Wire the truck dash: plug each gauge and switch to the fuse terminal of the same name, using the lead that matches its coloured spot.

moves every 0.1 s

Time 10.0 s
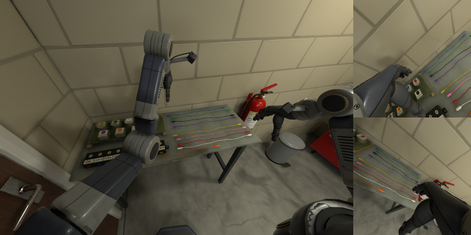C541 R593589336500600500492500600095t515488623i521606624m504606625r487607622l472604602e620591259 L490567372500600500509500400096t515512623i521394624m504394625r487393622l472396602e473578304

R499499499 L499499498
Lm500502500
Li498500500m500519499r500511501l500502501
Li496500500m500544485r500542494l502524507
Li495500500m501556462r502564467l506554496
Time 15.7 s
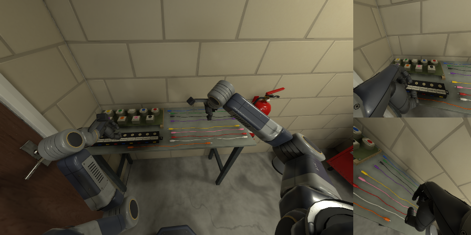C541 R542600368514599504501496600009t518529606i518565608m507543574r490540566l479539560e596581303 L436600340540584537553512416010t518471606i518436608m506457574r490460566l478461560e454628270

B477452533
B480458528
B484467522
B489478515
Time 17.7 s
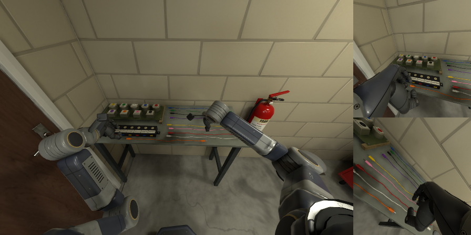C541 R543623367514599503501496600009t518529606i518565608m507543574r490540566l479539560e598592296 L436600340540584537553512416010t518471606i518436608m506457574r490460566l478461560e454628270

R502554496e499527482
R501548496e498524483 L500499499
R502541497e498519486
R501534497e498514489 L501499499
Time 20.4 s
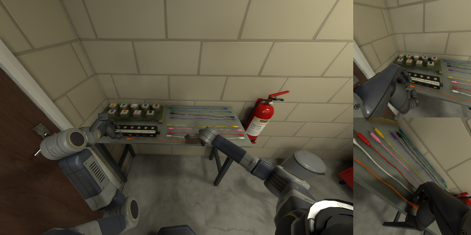C541 R543656369514599503504496600007t517531606i518563607m507543574r490540566l479539560e593608288 L436600341539584538554512417010t518471606i518436608m506457574r490460566l478461560e455628270

Rt500503500i500496500
Ri500496500
R500503498499500498500i500496501
R500503498499500490500t500498500i500499500
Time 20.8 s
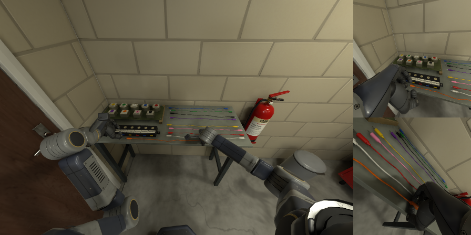C541 R543656369515599503504496600001t517534606i518558607m507543574r490540566l479539560e593608288 L436600340539584538554512417010t518471606i518436608m506457574r490460566l478461560e455628270

R500503498499501481500t501502499i501497499m500500498r500500498l500500498e485489523
R499502498499501476500t501503499i501497499m500500497r500500497
R499502498498501475500m500500497l501500497
R500502498498501475500m500500497r500500497
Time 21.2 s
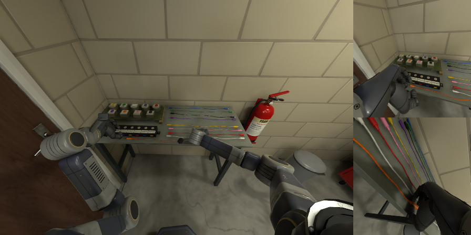C541 R543656369545589502504496600001t518535605i519557606m507543572r490540564l479539558e585604298 L436600340539584538554512417010t518471606i518436608m506457574r490460566l478461560e455628270

R500502498499501475500m500500497r500500497l501501497
R501503498499501475500
R501502498498501477500m500500497r500500497l500500498e471494516 L501500499500501501500
R503498498499501486500m500500497l500500498 L505503502499502502500
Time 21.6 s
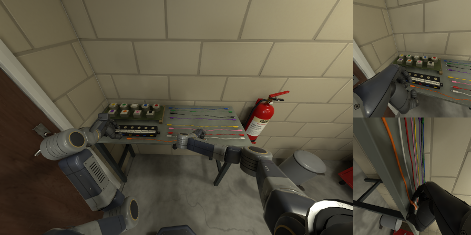C541 R544655369574568500504496600001t518535605i519558607m507543568r490540561l479540555e572601306 L437600340539584538553513416010t518471606i518436608m506457574r490460566l478461560e455628270

R507493498 L511507507498503504500
R515490498t500503499i500496499m500501498r500501498l500501498 L519512511497506508500
R521489498 L525518514496509511500
R529492498 L529522518495510513500
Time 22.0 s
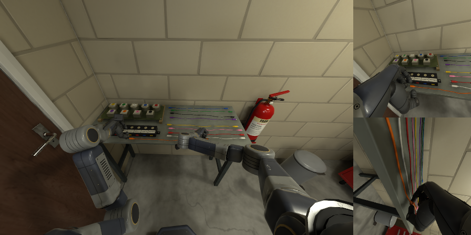C541 R550651368576565499504496600001t518534606i519557608m507544565r490541558l479541553e576599305 L443606345533590530544514411010t518471606i518436608m506457574r490460566l478461560e456629268

R535496498m500500499r500501499e527495490 L531525521495511514500
R538499498 L532526522495512515500
R538499498 L532526521495511515500
R538499498 L533525521495511514500
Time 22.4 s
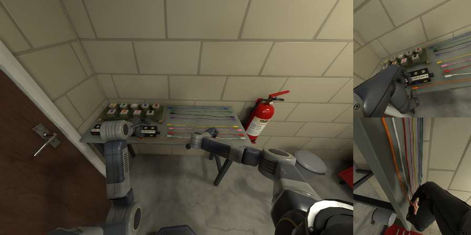C541 R566650368576565499504496600001t518534606i518557608m507544565r490542558l479541552e589598299 L457618354515597517525513404010t518471606i518436608m506457574r490460566l478461560e457629268

R538499498e525494485 L533525521494512514500
R538499498 L532526521494512515500
R537499497 L531527520495511514500
R535499497 L526531517496509512500
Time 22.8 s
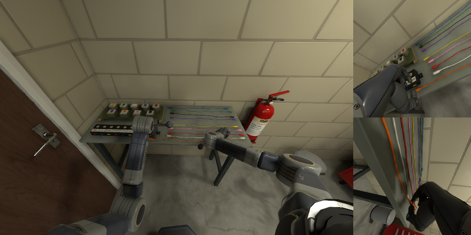C541 R581650368576565499504496600001t518534606i518557608m507544565r490542558l479541552e600596291 L469629363498600507507508401010t518471606i518436608m506457574r490460566l478461560e460626272

R533499498e517493486 L520534512497507509500
R529499498 L511534506498504505500
R524499498 L503532502
R518498498 L500526499
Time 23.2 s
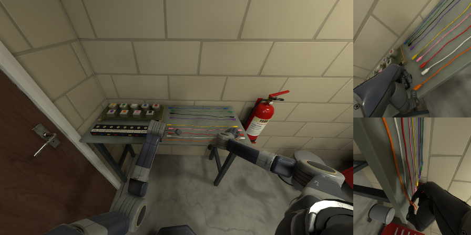C541 R596651367576565499504496600001t518534606i518557608m507544565r490542558l479541552e606594285 L476645368486599503497503400010t518471606i518436608m506457574r490460566l478461560e461626272

R513498499 L499518498501500500500
R507499499 L499509499
hold
hold
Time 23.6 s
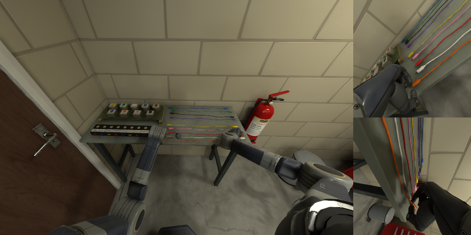C541 R600651367576565499504496600001t518534606i518557608m507544565r490542558l479541552e608593283 L476651368486599504497504400010t518471606i518436608m506457574r490460566l478461560e460627270

hold
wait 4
R498498499
hold
hold
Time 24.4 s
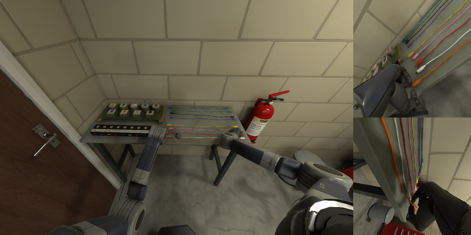C541 R600650367576565499504496600001t518534606i518557608m507544565r490542558l479541552e608593283 L476650368486599504497504400010t518471606i518436608m506457574r490460566l478461560e460627270

hold
L504502503500490500500
L508505507500482500500
L507507508500487500500
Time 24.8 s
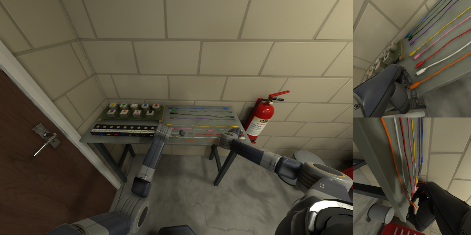C541 R600650367576565499504496600001t518534606i518557608m507544565r490542558l479541552e608593283 L478652370485599501513503401010t518471606i518436608m506457574r490460566l478461560e462626272

L503508506
R499499499 L499509503
L498509500
L499507498
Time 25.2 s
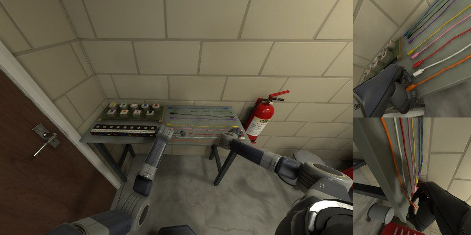C541 R600650367576564499504496600001t518534606i518557608m507544565r490542558l479541552e608593283 L479656371485599501515503401010t518471606i518436608m506457574r490460566l478461560e463625273

L500504499
L500504499
Li499499500
hold
Li499499501
hold
L499503498500500500500
hold
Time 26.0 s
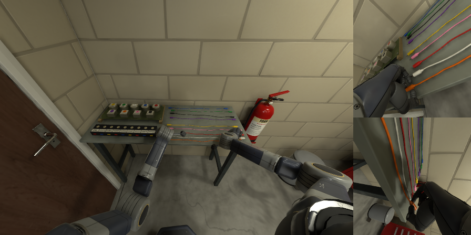C541 R600650367576565499504496600001t518534606i518557608m507544565r490542558l479541552e608593284 L479656372486599502515504401009t517471606i518436607m506457574r490460566l478461560e463625273

Lt501497501i500503501
Lt500496501i500504501
Li500505500
L499503497t500497500i500505500
Li501505500
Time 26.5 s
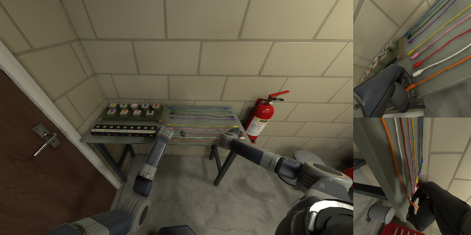C541 R600650367576565499504496600001t518534606i518557608m507544565r490542558l479541552e608593284 L479656372486599502515504401003t517467606i518440607m506457574r490460566l478461560e463625273

Lt501498500
L499503498499500502500t501502500i500501500
L499502498498500510500t501499499i500502499m500500498r500500498l501500498
L500502498497500519500m500500497r500500497
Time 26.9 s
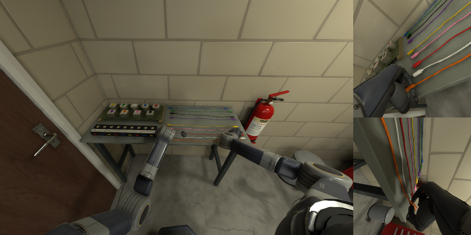C541 R600650367576565499504496600001t518534606i518557608m507544565r490542558l479541552e608593284 L479656372480598501515504401002t518467606i519443607m506457574r490460566l478461560e464624274

L500502498496499523500t500497499i500503499m500500497l501500497
L500501498496499524500m500500497r500500497l501500497
L499502498496499524500m500500497r500500497
L499502498496499524500
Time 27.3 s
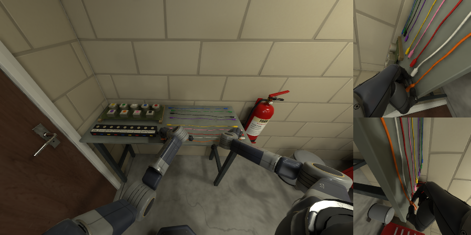C541 R600650367576565499504496600001t518534606i518557608m507544565r490542558l479541552e608593284 L478656371447585495515504401001t518465605i519443607m506456570r490460562l479461556e469618280

L499502498496499524500m500500497r500500497l500500498
R499498499 L499501498497499523500
R497492499 L499494498498500515500m500500497r500499498l500499498
R495484500 L500485499499500505500
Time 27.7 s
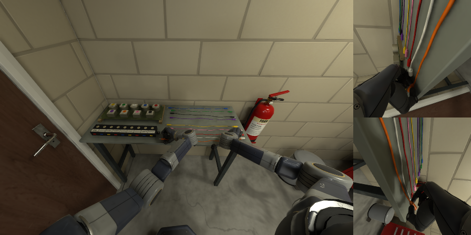C541 R599649367576565499504496600001t518534606i518557608m507544565r490542558l479541552e608593283 L478654371424565491515504401001t518465605i518442607m506456567r490460559l479460554e475611285

R491473501500500501500e502488506 L502473500501500500500
R487465502501501504500e502485508 L503462500502499497500t500498499i501505498m500499498r500499499l500499499
R480457507503502510500e501485509 L501451502506496492500
R474452512505503515500 L497442505511492486500
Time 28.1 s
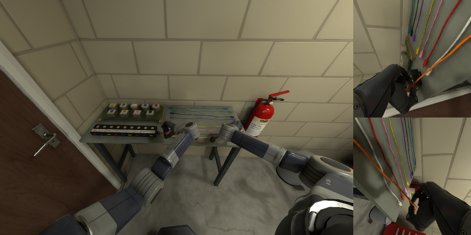C541 R593635369571570500506495600001t518534606i518557608m507544565r490542558l479541552e609587286 L479638372428569492517507402001t518465605i519443608m506456564r490459558l478459553e475610286

R470449515506503519500 L493437507514490482500t500499500i501503499m500500501r500499500
R467450517506503521500e492488516 L491437508515490480500m500500502r500499501l500500501
R467450517506504522500e490487518 L490442508516489479500m500501503
R466453518506504523500e488489518 L491451507517489479500r500500502l501501502
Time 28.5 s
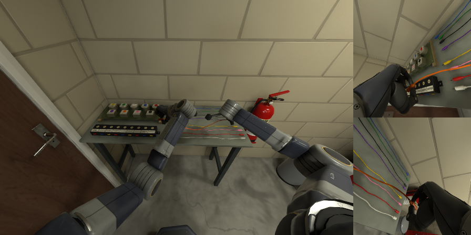C541 R579614377546589504514489598001t518534606i518557608m507544565r490542558l479541552e606582292 L477612376453588501537521409002t518466606i519443608m506456566r490458559l478459553e474606290

R461466519507504525500e484497518 L493468507517489479500
R457480521508504527500e482505516 L494485508517489479500
R456490522508505527500 L494494508517489479500
R455494522509505527500 L494496507517489479500
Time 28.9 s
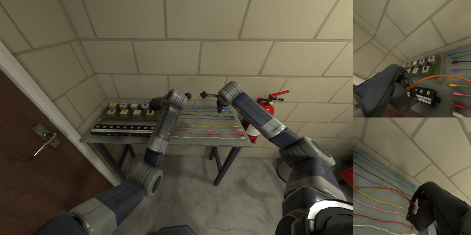C541 R559603387508599512525486596001t517534606i518557608m507544565r490542558l479541552e599583299 L475603381482596520559527424001t518466606i519443608m506456567r490458560l479460555e474606290

R454496521509505528500 L495496507517489478500
R455496521508505528500e480517507 L496496507517489478500
R455497521508504527500e479516506 L496497507517489479500
R455497521509504527500e477518505 L496498507517489479500
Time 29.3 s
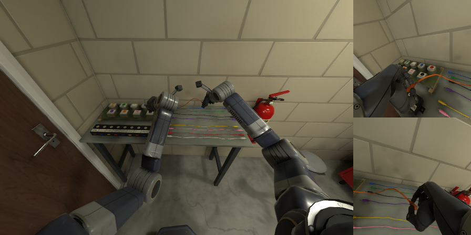C541 R538602397468591525538488592001t517534606i518557608m507544565r490542558l479541552e589590303 L475602385508589544579522443001t518466606i519443608m506456567r490458560l479460555e473610287

R457498520508505526500e477519504 L496498506516490480500
R459498518508505524500e477517504 L496498506515491481500e503508491
R464499515507504521500 L497498505513492483500e503506492
R470499513506503518500 L498499504511493486500
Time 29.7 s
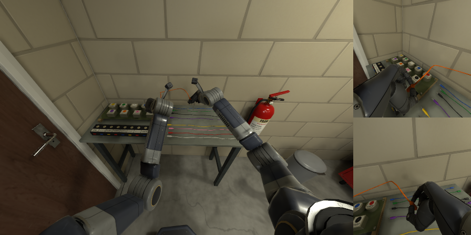C542 R521600405442573536546494588001t517534606i518557608m507544565r490542558l479541552e580597304 L474600389522574563590509457001t518466606i519443608m506456567r490458560l479460555e474614283

R476499510505502514500 L498499503509494489500
R481499507503502511500 L498499502507495492500
R489498503502501506500 L499499500504497495500
R497499500
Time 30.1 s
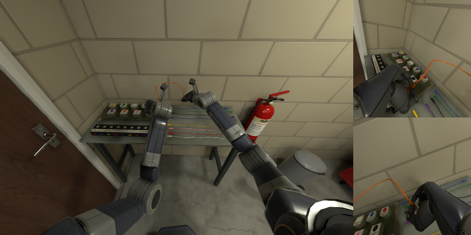C542 R511600410430558541550499587001t517534606i518557608m507544565r490542558l479541552e574601305 L474600391527562574594500466001t518466606i519443608m506456567r490458560l479460555e474615281

hold
hold
hold
hold
B500500501
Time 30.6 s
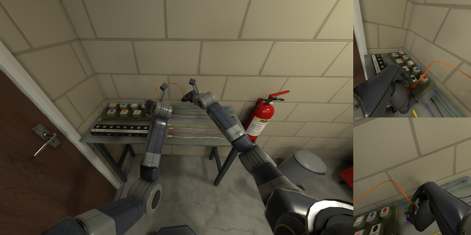C542 R511600411430558542550498587001t517534606i518557608m507544565r490542558l479541552e574601305 L474600391527561574594500466001t518466606i519443608m506456567r490458560l479460555e474615281

B505501508
B513503521
B521505536
B528507549
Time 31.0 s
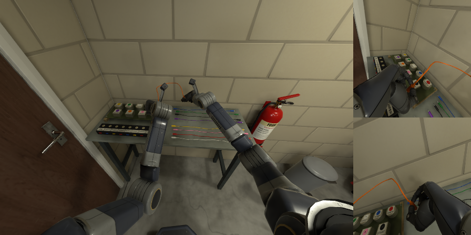C541 R510599411429557542550498587001t517534606i518557608m507544565r490542558l479541552e573601306 L474599392527561574594500466001t518466606i519443608m506456567r490458560l479460555e473615283

B535509559
B539510565
B540511569
B540512570
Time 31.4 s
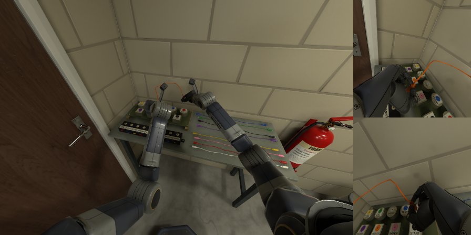C542 R510600411430558542550498587001t517534606i518557608m507544565r490542558l479541552e571601309 L473600391527562574594499466001t518466606i519443608m506456567r490458560l479460555e471615282

B538511567
B535509560
B529507550
B522506538
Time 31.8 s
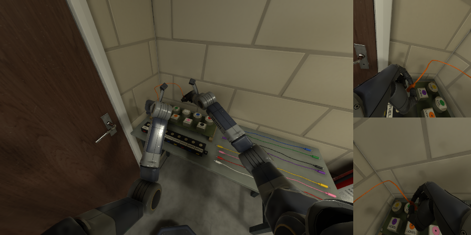C542 R511600410430558542550498587001t517534606i518557608m507544565r490542558l479541552e573601306 L474600391527561574594499466001t518466606i519443608m506456567r490458560l479460555e473615281

B514504524
B505501510
hold
hold
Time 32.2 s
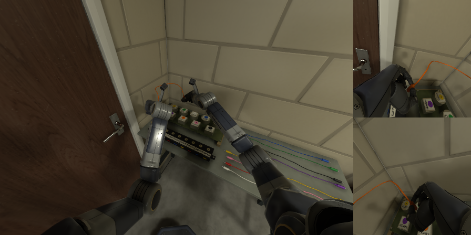C542 R511600410430558542550498587001t517534606i518557608m507544565r490542558l479541552e575601304 L474600390527561574594499466001t518466606i519443608m506456567r490458560l479460555e474615280

hold
hold
R497501501500500500500
hold
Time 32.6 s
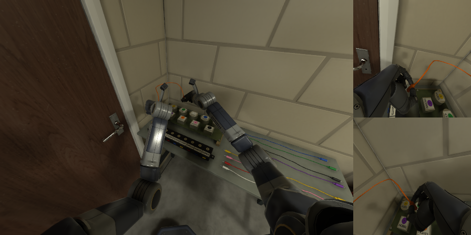C542 R510600411430558542550498587001t517534606i518557608m507544565r490542558l479541552e574601305 L474600391527562574594500466001t518466606i519443608m506456567r490458560l479460555e474615281

hold
hold
hold
hold
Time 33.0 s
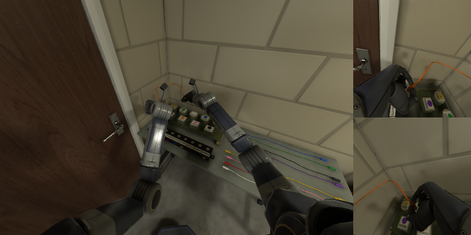C541 R510600410430557542550498587001t517534606i518557608m507544565r490542558l479541552e574601305 L474600391527561574594500466001t518466606i519443608m506456567r490458560l479460555e474615281

hold
hold
R499507499501500501500 L499508499501500499500
R499516499 L499520500
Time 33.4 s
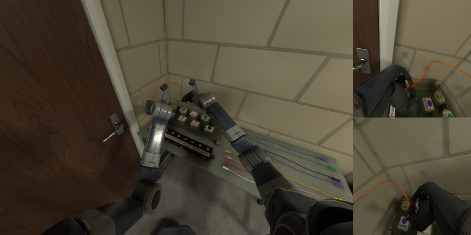C541 R510601411429557542550498587001t517534606i518557608m507544565r490542558l479541552e574602304 L474601391527561574594499466001t518466606i519443608m506456567r490458560l479460555e474616280

R499526499502500502500 L499533501502500498500
R498534500503500502500 L499540501503500497500
R499538500502500503500 L499546501503500497500
R499538499502500503500e496514490 L498547501503500498500
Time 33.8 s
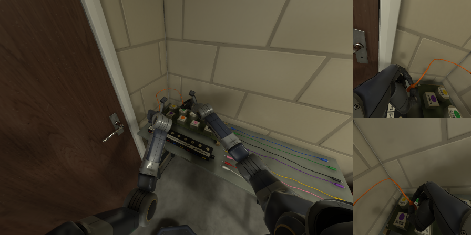C541 R510615411427553543550497587001t517534606i518557608m507544565r490542558l479541552e572609299 L474618392530557576594497466001t518466606i519443608m506456567r490458560l479460555e470622274

R499534499503500503500e496511492 L498542501503500498500
R499529500 L499535501502500498500
R499522500501500501500 L499526500502500498500
R500515499501500501500 L499519500
